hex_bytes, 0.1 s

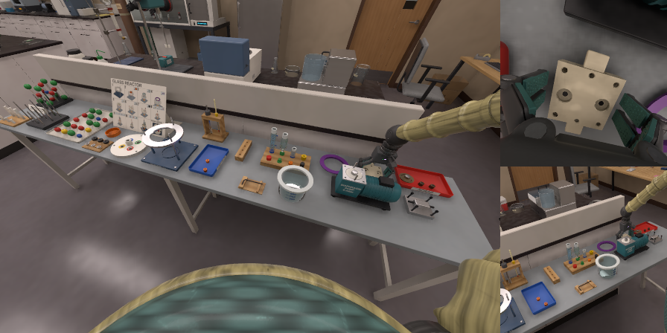R 615 678 615, 0 100 0, -94 0 34, 112. Base. Head 0 46. Camera 693, 0 72 70, 100 0 0

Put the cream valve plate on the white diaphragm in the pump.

8008008008008008004B8800800800800800
